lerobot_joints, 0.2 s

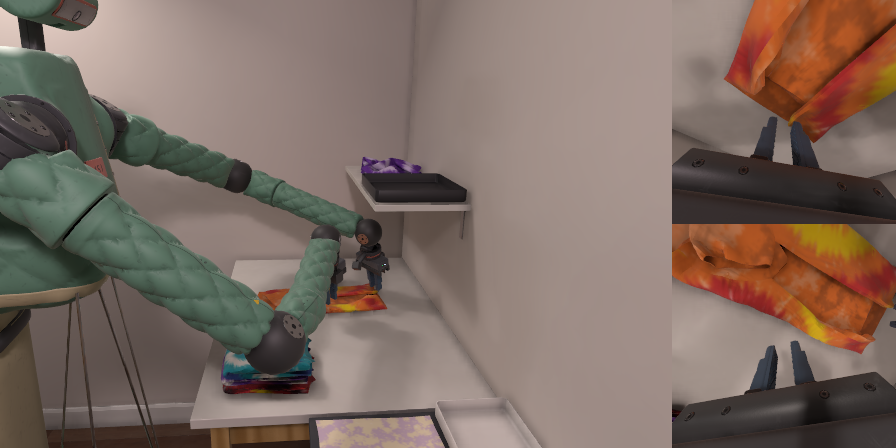R joints 48 2 -72 85 -137 83 -56, 688 290 855, 11 23 -97, 77 60 23, 20. L joints 59 49 -79 84 53 -72 69, 868 420 832, 21 20 -96, -49 87 8, 21. Torso joints 824. Base. Camera 442 -1033 1472, 19 94 -27, 98 -19 2
{"right_j1.pos": 47.5, "right_j2.pos": 2.1, "right_j3.pos": -71.8, "right_j4.pos": 85.1, "right_j5.pos": -137.0, "right_j6.pos": 83.5, "right_j7.pos": -56.3, "right_grip.pos": 18, "left_j1.pos": 58.9, "left_j2.pos": 48.7, "left_j3.pos": -79.1, "left_j4.pos": 83.7, "left_j5.pos": 53.1, "left_j6.pos": -72.5, "left_j7.pos": 69.1, "left_grip.pos": 19, "t1.pos": 823.5, "forward.pos": 0.0, "left.pos": 0.0, "turn_left.pos": 0.0}

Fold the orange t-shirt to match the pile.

{"right_j1.pos": 47.5, "right_j2.pos": 2.1, "right_j3.pos": -71.8, "right_j4.pos": 85.0, "right_j5.pos": -137.0, "right_j6.pos": 83.4, "right_j7.pos": -56.3, "right_grip.pos": 18, "left_j1.pos": 59.8, "left_j2.pos": 48.8, "left_j3.pos": -79.7, "left_j4.pos": 84.1, "left_j5.pos": 53.6, "left_j6.pos": -72.9, "left_j7.pos": 69.3, "left_grip.pos": 19, "t1.pos": 824.1, "forward.pos": 0.0, "left.pos": 0.0, "turn_left.pos": 0.0}
